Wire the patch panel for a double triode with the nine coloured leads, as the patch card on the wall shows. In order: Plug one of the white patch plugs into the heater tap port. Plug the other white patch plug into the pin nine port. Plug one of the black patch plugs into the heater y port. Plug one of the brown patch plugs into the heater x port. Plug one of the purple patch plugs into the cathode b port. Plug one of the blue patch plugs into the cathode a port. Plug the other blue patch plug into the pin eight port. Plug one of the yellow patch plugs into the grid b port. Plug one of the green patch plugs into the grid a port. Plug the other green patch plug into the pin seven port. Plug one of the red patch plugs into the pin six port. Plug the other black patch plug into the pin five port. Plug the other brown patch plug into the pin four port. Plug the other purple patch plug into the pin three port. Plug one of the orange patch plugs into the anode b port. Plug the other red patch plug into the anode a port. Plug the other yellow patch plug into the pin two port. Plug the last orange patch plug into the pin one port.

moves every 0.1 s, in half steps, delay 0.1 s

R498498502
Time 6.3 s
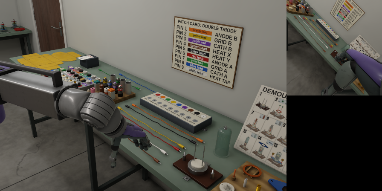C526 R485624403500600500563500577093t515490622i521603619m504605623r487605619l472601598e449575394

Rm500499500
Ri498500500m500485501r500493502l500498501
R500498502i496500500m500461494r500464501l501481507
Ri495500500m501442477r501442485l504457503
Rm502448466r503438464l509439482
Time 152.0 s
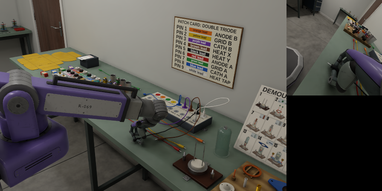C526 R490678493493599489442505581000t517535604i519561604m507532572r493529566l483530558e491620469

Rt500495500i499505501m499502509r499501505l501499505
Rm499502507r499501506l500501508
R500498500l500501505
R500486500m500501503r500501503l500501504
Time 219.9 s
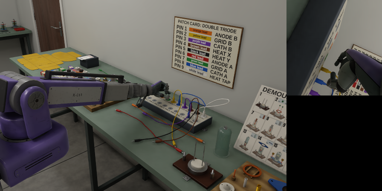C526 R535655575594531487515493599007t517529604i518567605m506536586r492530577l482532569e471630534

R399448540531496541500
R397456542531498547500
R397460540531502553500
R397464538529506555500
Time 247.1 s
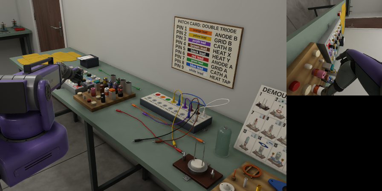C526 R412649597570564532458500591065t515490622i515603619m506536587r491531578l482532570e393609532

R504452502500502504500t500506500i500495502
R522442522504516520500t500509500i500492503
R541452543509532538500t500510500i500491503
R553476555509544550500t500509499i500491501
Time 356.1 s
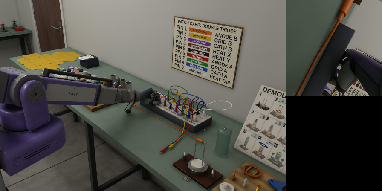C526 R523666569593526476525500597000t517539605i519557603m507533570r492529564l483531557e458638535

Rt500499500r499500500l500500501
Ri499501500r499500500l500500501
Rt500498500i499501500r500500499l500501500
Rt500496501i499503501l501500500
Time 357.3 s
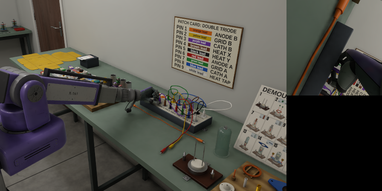C526 R523664570593527476525500597001t517533604i518563605m507533579r492530573l482530565e458637535

Rm500501503r500501503l500501502
Rm500501503r500501503l500501502
R500498498m500501503r500501503l500501505
Rt500503500i500497500m499502505
Rt500505500i500495499
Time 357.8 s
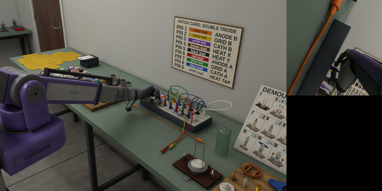C526 R524663569593527476525500597001t517533604i518563605m507534582r492531577l482532568e458636535

Ri501495499
Rt500499500i501495499
Rt501503497i501495497r500500499
Rt502515490i503485489m501499497r500499496l501500497
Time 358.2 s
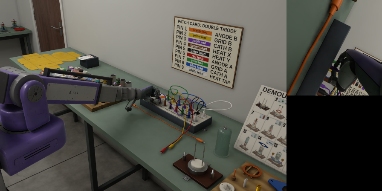C526 R524663569593527476525500597000t517536604i519559604m506536586r492532578l482532570e458635535

Rt504525481i506478480m501498496l501499496
Rt504527479i506477478m500498496r500499496l502499496
Rt505528477i506477479m500498496r500499496l502499496
Rt505529476i506478480m500498496r500499496l502500496
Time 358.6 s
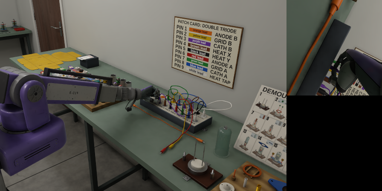C526 R524663569593527476525500597000t518537604i520555602m507534583r492531575l483531567e458636535

Rm500499496r500499496l501499496
Ri506477479m500499496r500499496l501499496
Rm500499496r500499496l500499496
Rm500499496r500499496
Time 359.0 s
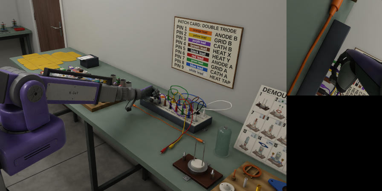C526 R523663569593527476525500597000t518538604i519556603m507533578r492529571l484530562e458635535

Rm500499496r500499496
Rm500499496r500499496l500501499
hold
Rt505528474m500500497r500500497l500501499
R502502500
R502504500
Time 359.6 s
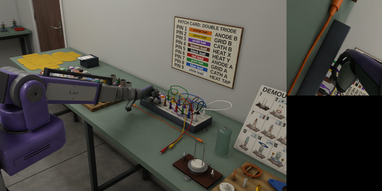C526 R523663569593527476525500597000t518538604i519556603m507531572r492528566l483530558e458635535

R502508500m500501499r499501498
R502510500
R502510500
R502512500
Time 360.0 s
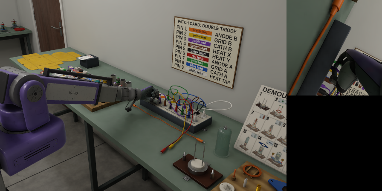C526 R523663569593527476525500597000t517538604i519556603m507532570r492529564l483531557e458636535

hold
hold
Rt506527476i506476477r500500498
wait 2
R502506500t503516489i503486490r500500499
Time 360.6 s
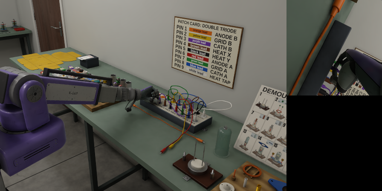C526 R523663569593527476525500597000t515538604i519556603m507532570r492529564l483531557e458636535

R502502500t501500500i500499500r500500501
Rt500499500i500501500
hold
Rt500499499i500501500r500500499
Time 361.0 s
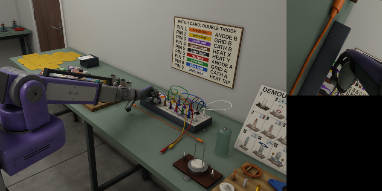C526 R523663570593527476525500597000t515537605i519558603m507533570r492529565l483531557e458636535

hold
Rt500495499i499505501m500500501r499500500l500500501
Rt501491501i498510502m500502505r500500504l500499505
Rt502490501i498510502m500502510r499502509l500501509
Rt502496500i499504501m500501506l500500506
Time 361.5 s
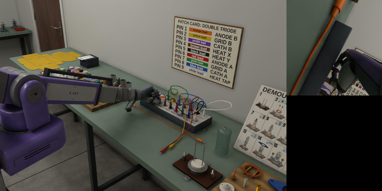C526 R524664570593527476525500597001t515532604i518563604m507533571r492529566l482530558e458636535

Rt502501499m499502509r500501506l500500506
R498496498m499502507r500501503l500501506
R490482500m500502507r500501503
R478464504502500504500m500501505r500501503l500502504
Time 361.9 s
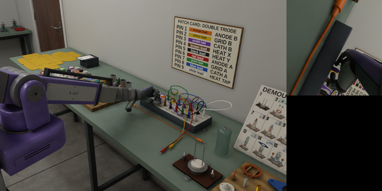C526 R523664570593527476525500597008t518528604i518567605m506535582r492530575l482530567e458636535

R464452503516498520500m500501502l500501502
R456452501531496539500m500501501
R456468497541498555500
R462484495545502563500m500500501
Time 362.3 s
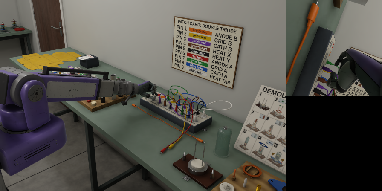C526 R517657571589542481524493597007t518529604i518567605m506536586r492531578l482532570e454626533

R468496493542508569500
R472500493540512573500
R474504493534516575500
R474506495530518575500
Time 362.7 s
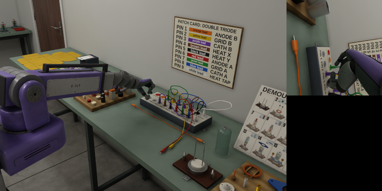C526 R509656570559580495535479591007t518529604i518567605m506536587r492531578l482532570e458613526

R472510497524522575500
R470514495518524572500
R468514495511522564500
R470512495507516548500
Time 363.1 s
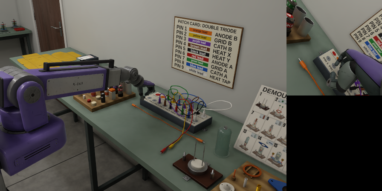C526 R502659570513599505557488581007t518529604i518567605m506536587r492531578l482532570e466608523

R482508498503508528500
hold
hold
hold
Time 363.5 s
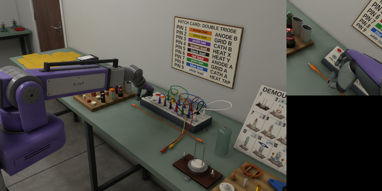C526 R497661570490599508564500577007t518529604i518567605m506536587r492531578l482532570e470607523

R482502512
R463508525
R441516541500504498500
R433524547502508498500
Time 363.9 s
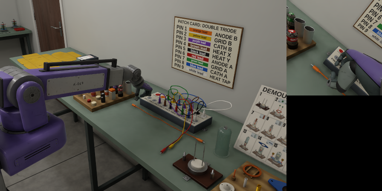C526 R494662572490599508564500577007t518529604i518567605m506536587r492531578l482532570e467608525

R445534537500508500500
R472538519
R490528506
hold
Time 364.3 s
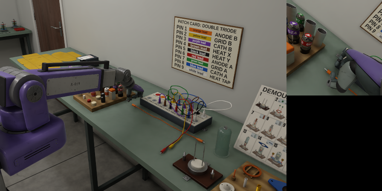C526 R483669579491599508568500574007t518529604i518567605m506536587r492531578l482532570e458613532

R500500498
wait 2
R500500498
R500506498
R500510498
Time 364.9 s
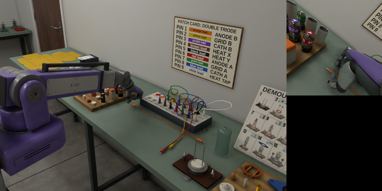C526 R483670580491599508567500574007t518529604i518567605m506536587r492531578l482532570e458615532

R500510498
R500510498
R500510498
R500510498
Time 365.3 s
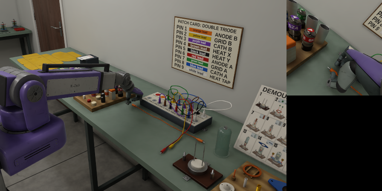C526 R483673580491599508567500574007t518529604i518567605m506536587r492531578l482532570e458617532

R500510498
R502510498
R502510498
R500510498
